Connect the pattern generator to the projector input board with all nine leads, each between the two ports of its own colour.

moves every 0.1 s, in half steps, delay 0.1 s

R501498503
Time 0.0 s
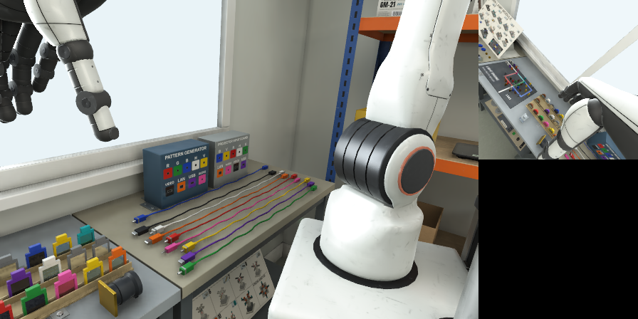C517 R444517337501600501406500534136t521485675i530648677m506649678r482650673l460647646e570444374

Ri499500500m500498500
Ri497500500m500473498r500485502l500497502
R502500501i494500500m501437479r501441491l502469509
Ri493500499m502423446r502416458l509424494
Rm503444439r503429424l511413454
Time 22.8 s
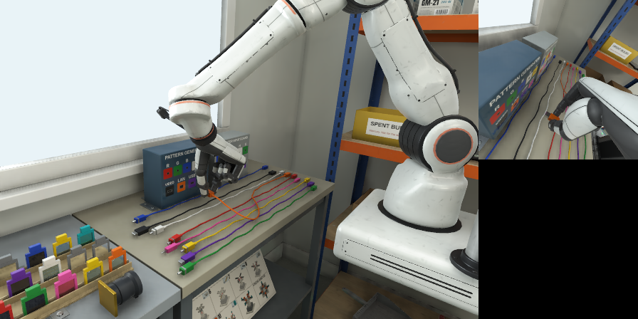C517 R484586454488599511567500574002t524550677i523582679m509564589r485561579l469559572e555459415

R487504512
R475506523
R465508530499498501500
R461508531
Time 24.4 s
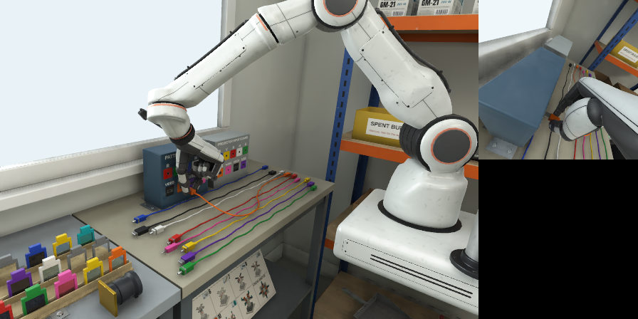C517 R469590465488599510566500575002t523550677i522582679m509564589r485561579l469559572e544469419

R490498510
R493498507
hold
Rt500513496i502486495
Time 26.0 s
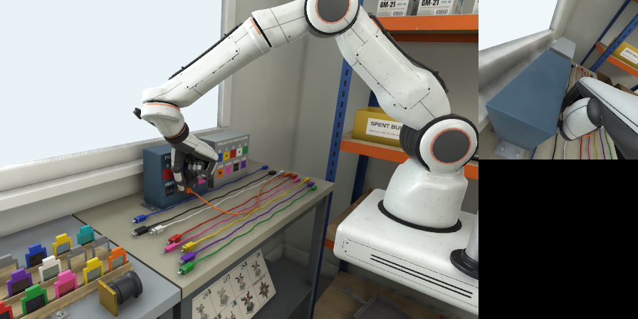C517 R466590467488599510567500574001t522551676i522582679m509564589r485561579l469559572e542471421

R497496506503502503500
R496496507503502503500
R496498507
R496498507
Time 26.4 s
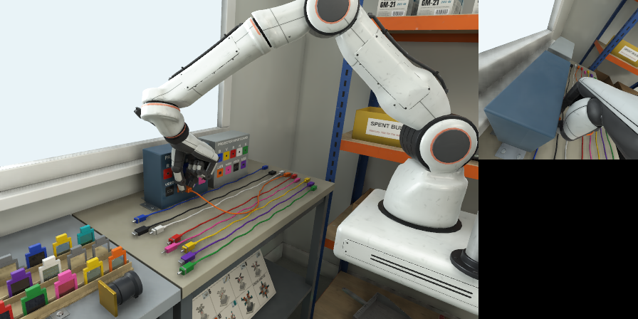C517 R466590468487598512568500573000t520551676i522582679m509564589r485561579l469559572e542471421

R494496505503500503500
hold
R497498503
hold
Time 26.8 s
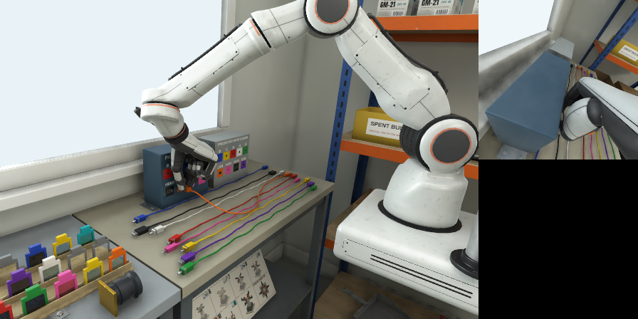C517 R465590468486598513569500573000t520551676i522582679m509564589r485561579l469559572e542472421

R497498503499500501500
R496498504499502501500
R496496504501504501500
R494496505501506501500t506524492
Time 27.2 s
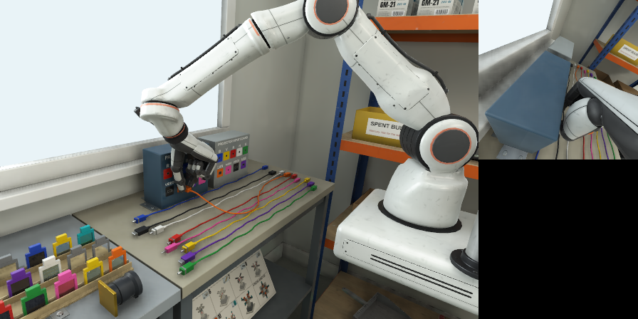C517 R465590468487598512570500571000t519552676i522582679m509564589r485561579l469559572e541472421

R493496507500506503500
R493496510500504503500
R491496511501502501500
R491498508
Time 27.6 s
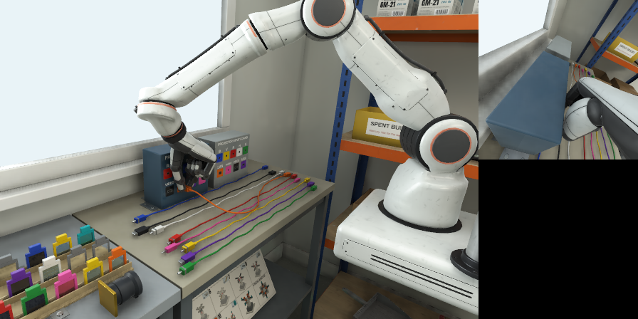C517 R465590469487598513573501569000t518552676i522582679m509564589r485561579l469559572e540473421

R493498507t509524492
hold
hold
R493498507501504504500
R493498507503508506500t511524492i505474490
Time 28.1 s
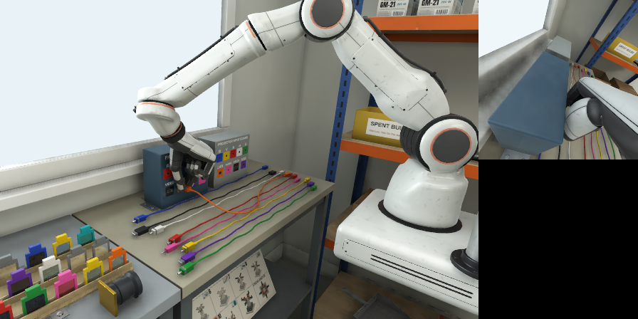C517 R465590469487598513573500568000t517552676i522582679m509564589r485561579l469559572e540474422

R493498507505506506500
R491498508505506506500
R490498510504506507500
R488498511504504507500t507523491
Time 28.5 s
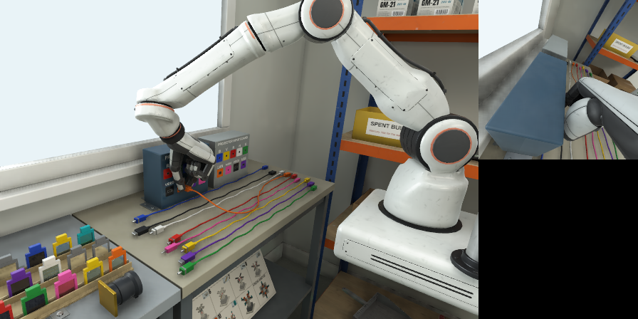C517 R465590469485598516577501563000t516553676i525582679m509564589r485561579l469559572e539474421

hold
hold
hold
hold
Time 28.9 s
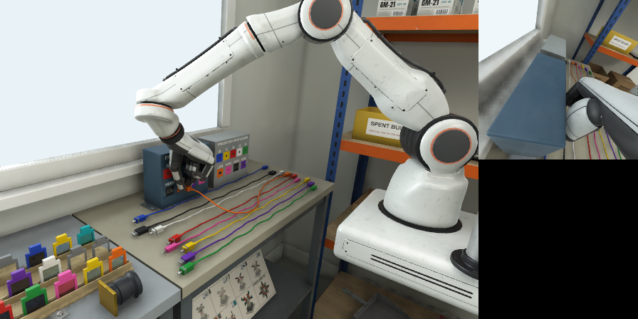C517 R464590470484597518578502562000t513554675i525582679m509564589r485561579l469559572e539474421

R496498504
R497498503501500501500
R499498501
R500498500500500503500
R501498501
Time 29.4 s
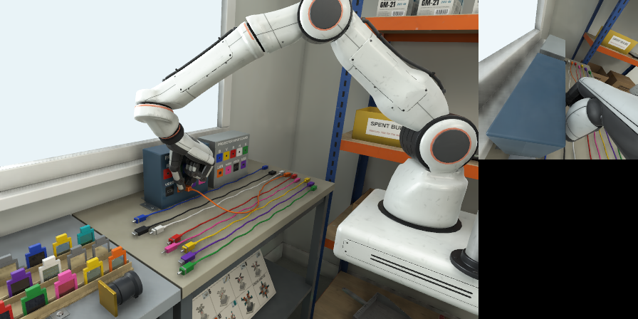C517 R464590470484597518579501562000t514554675i525582679m509564589r485561579l469559572e539474421

R501498501
Rt511522493
hold
R503498500
hold
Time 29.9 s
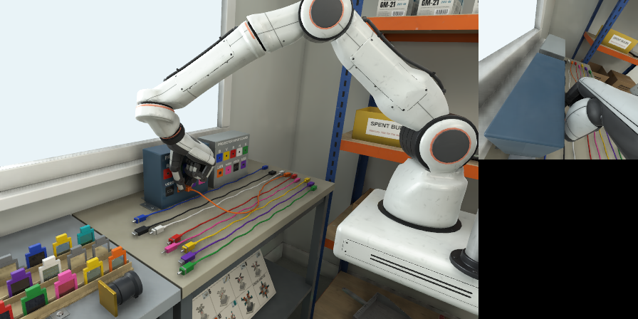C517 R464590469483597518579502562000t514553675i525582679m509564589r485561579l469559572e540474421

hold
hold
R503498500
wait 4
R500498500t505511497i500488496r501500500l499500500
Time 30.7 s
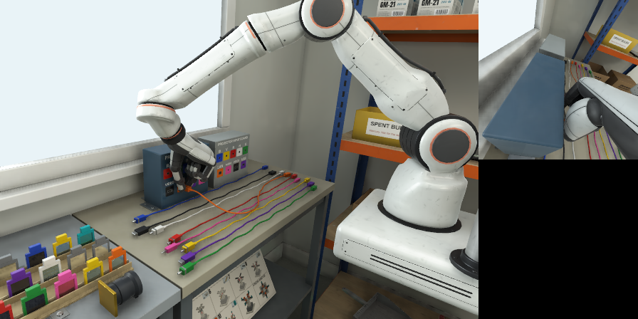C517 R464590469483597518579502562000t515553675i525582679m509564589r485561579l469559572e540473421

R497498500t500499500i500501500
hold
R500498500500500500500t501498500i501501500
Rt501498500i500501500r499500500l501500500
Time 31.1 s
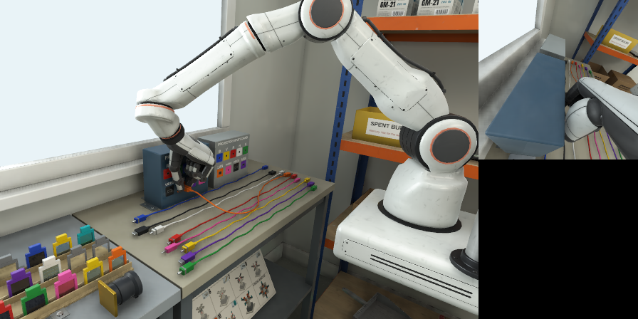C517 R464590469483597518579502562002t514551675i525584679m509564589r486561579l467559572e540474421

Rt501497500i500502499
Rt500497500i500503499
Rt500498500
Rt502499500i499502500m500499504r500499502l501498503
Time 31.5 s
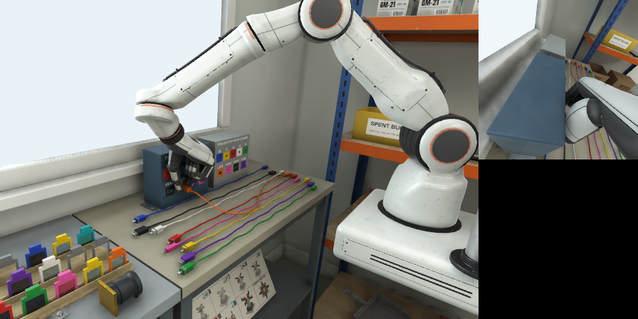C517 R464590469483597518579502562007t515548675i525587678m509564589r486561579l468559572e539474421

Rt504499501i498500500m500499508r500496505l501499504
Rt505499501i498499500m500499508r500497508l501498508
Rt504499501m499501507r500499505l501499505
Ri499499500m499502505r500500503
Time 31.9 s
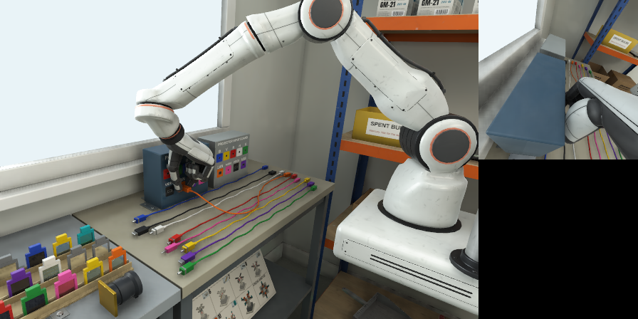C517 R464590469483597518579502562007t519547676i523587678m509563597r486557586l469557578e539474421

Ri499500500m500500503r500500503l501500502
Rt501500500m500500503
Rr500500503l500500502
Rm500500502r500500503l500500502
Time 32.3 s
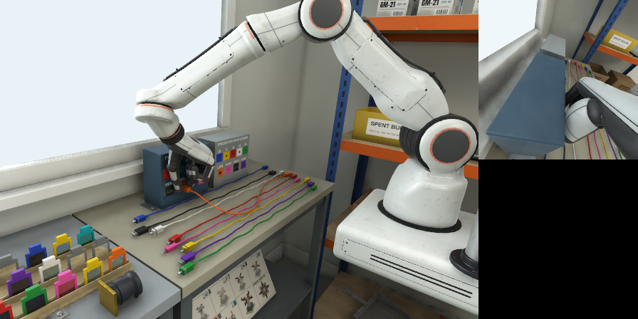C517 R464590469483597518579502562008t520546676i523587678m509564602r486557590l469557581e539474421

R504498499499498499500t501500500m500499502r500500503
R509498495496494496500t502500500l501499502
R517498489493490493500t501500500m500499502
R522498485490486490500m500499502r500500501
R522502485490488490500l501499501
